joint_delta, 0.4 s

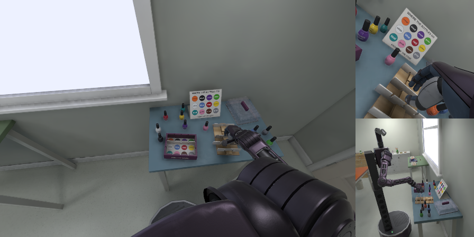R joints -37 37 22 115 18 -50 39, 308 -423 98, 8 -3 -100, 86 -50 8, 15, tips 12 25 104, 20 53 105, 5 53 105, -8 34 55, -18 33 50. Torso joints 805. Base. Camera 115 -37 718, 54 -27 -80, -46 -89 0

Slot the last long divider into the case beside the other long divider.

R499497485415508586472501t500501500i500500500m500499500r500500499l500500500
